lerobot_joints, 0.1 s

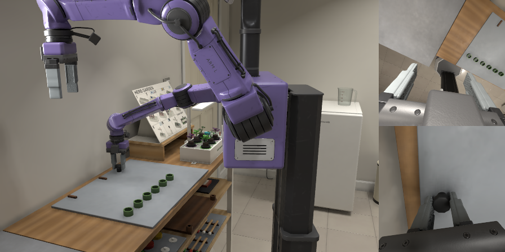R joints 78 46 77 54 -61 -80 -55, 601 -420 35, 1 0 -100, -100 7 -1, 32. L joints 154 13 22 69 15 -110 51, 544 218 484, 0 0 -100, 0 -100 0, 94. Torso joints 824. Base. Camera 155 1105 613, 7 -97 -24, -100 -7 -1
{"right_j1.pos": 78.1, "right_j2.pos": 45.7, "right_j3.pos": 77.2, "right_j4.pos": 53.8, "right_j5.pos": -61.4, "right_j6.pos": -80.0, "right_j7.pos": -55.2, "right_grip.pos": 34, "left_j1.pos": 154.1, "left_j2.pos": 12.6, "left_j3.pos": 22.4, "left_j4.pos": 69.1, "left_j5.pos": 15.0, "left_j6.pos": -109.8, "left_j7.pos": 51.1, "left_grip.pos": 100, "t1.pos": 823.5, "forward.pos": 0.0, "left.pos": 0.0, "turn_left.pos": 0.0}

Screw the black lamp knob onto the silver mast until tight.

{"right_j1.pos": 80.5, "right_j2.pos": 48.2, "right_j3.pos": 76.9, "right_j4.pos": 57.9, "right_j5.pos": -61.1, "right_j6.pos": -82.0, "right_j7.pos": -53.2, "right_grip.pos": 26, "left_j1.pos": 154.1, "left_j2.pos": 12.7, "left_j3.pos": 22.4, "left_j4.pos": 69.2, "left_j5.pos": 15.0, "left_j6.pos": -109.8, "left_j7.pos": 51.1, "left_grip.pos": 100, "t1.pos": 823.5, "forward.pos": -0.1, "left.pos": 0.0, "turn_left.pos": 0.0}
